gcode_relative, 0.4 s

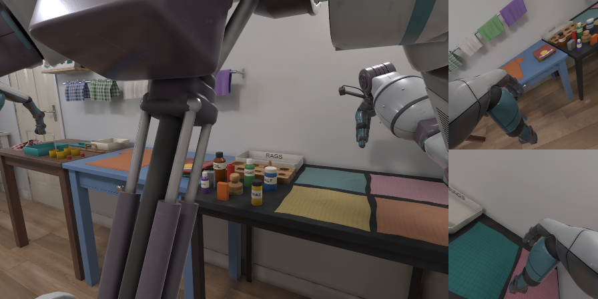R 812 -203 954, -1 -1 -100, 100 0 -1, 104, tips 22 -4 153, 30 119 155, 6 121 154. L 106 723 1030, 2 0 -100, -100 -5 -2, 104, tips 22 4 153, 30 -119 155, 6 -121 154. Base. Camera -241 -165 1120, 86 46 -21, 47 -88 -1

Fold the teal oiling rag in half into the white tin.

T1 G91 G1 X2.0 Y0.2 Z-7.3 A0.0 B0.0 C0.0 S71.3
T1 M100 (thumb) 0.1 14.3 -0.3
T1 M100 (index) -0.1 -14.0 0.3
T1 M100 (middle) 0.1 -14.6 0.0
T2 G91 G1 X79.0 Y-26.6 Z-9.1 A0.0 B-2.8 C6.6 S71.3
T2 M100 (thumb) 0.1 -14.2 -0.3
T2 M100 (index) -0.1 14.1 0.3
T2 M100 (middle) 0.0 14.6 0.0
